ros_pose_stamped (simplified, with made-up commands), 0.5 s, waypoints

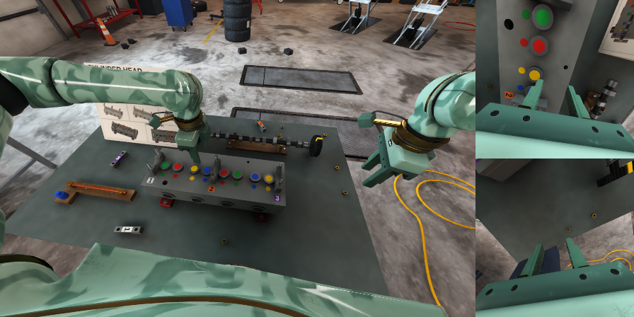R 387 -287 184, -1 0 -100, 97 -25 -1, 44. L 424 177 137, 0 1 -100, 100 0 0, 45. Base. Camera 133 11 530, 59 9 -80, 15 -99 0
right_pose: {position: {x: 0.3869, y: -0.2867, z: 0.1841}, orientation: {x: -0.791, y: -0.612, z: 0.004, w: 0.002}}
right_gripper: {position: 0.0437}
left_pose: {position: {x: 0.4239, y: 0.1773, z: 0.1366}, orientation: {x: -0.707, y: -0.707, z: -0.001, w: 0.004}}
left_gripper: {position: 0.0455}
base: {forward: 0.0000, left: 0.0000, turn_left: 0.000}

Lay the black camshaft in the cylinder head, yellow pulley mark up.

right_pose: {position: {x: 0.5508, y: -0.1754, z: 0.1237}, orientation: {x: -0.732, y: -0.682, z: -0.003, w: 0.000}}
left_pose: {position: {x: 0.5943, y: 0.1423, z: 0.1039}, orientation: {x: -0.710, y: -0.704, z: -0.002, w: 0.003}}
base: {forward: -0.0001, left: 0.0000, turn_left: 0.000}
